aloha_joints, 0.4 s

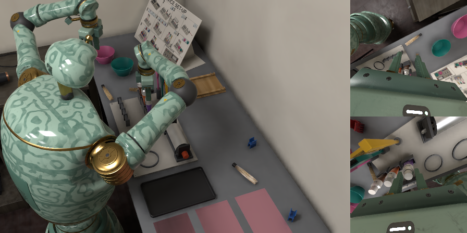R joints 116 0 -99 84 -104 100 -93, 454 69 145, 0 0 -100, -60 -80 0, 31. L joints 140 70 -101 118 -117 136 118, 383 333 263, 0 0 -100, 87 48 0, 36. Torso joints 272. Base. Camera -234 -864 1160, 47 53 -70, 75 -66 0
[2.443, 1.228, -1.756, 2.067, -2.036, 2.381, 2.063, 0.32, 2.032, -0.006, -1.722, 1.459, -1.812, 1.754, -1.616, 0.28, 0.272, 0.000, 0.000, 0.000]

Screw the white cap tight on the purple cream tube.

[2.443, 1.228, -1.756, 2.067, -2.036, 2.381, 2.063, 0.32, 2.033, -0.004, -1.721, 1.460, -1.812, 1.756, -1.608, 0.16, 0.272, 0.000, 0.000, 0.000]
